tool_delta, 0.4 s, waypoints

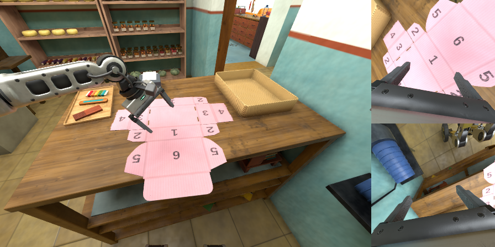R 442 163 218, 0 100 0, -100 0 0, 110. L -92 321 379, 46 88 13, -61 41 -68, 110. Base. Head 0 43. Camera 423, 0 68 73, 100 0 0

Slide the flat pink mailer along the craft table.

R500500500 L415567484468464534500 B500500500 E499500
